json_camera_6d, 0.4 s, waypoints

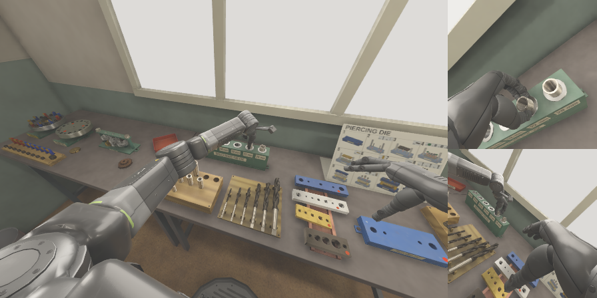R 337 100 360, -18 48 86, -14 -88 46, 96, tips 15 -12 123, 21 106 124, 4 106 125, -13 107 122, -28 104 102. L 138 -22 787, 0 75 66, -31 63 -71, 21, tips 14 -28 124, 25 -63 125, 6 -64 125, -10 -43 56, -22 -42 51. Base. Head 21 41. Camera 626, 0 -76 -65
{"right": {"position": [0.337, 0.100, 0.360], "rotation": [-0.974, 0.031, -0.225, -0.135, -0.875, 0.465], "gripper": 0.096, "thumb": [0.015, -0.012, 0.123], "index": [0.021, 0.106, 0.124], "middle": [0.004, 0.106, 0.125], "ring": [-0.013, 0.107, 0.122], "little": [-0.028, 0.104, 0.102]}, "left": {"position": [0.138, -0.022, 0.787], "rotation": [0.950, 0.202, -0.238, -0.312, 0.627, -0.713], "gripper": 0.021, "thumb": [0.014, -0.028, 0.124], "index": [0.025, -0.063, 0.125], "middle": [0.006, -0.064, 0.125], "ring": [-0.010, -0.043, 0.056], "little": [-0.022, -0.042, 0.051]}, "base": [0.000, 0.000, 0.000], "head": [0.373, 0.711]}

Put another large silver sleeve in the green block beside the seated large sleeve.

{"right": {"position": [0.337, 0.100, 0.361], "rotation": [-0.974, 0.032, -0.225, -0.136, -0.875, 0.465], "gripper": 0.096, "thumb": [0.015, -0.012, 0.123], "index": [0.021, 0.106, 0.124], "middle": [0.004, 0.106, 0.125], "ring": [-0.013, 0.107, 0.122], "little": [-0.028, 0.104, 0.102]}, "left": {"position": [0.138, -0.020, 0.788], "rotation": [0.951, 0.204, -0.234, -0.310, 0.622, -0.719], "gripper": 0.009, "thumb": [0.014, -0.027, 0.125], "index": [0.024, -0.063, 0.125], "middle": [0.006, -0.064, 0.125], "ring": [-0.010, -0.042, 0.056], "little": [-0.021, -0.042, 0.051]}, "base": [0.000, 0.000, 0.000], "head": [0.375, 0.711]}
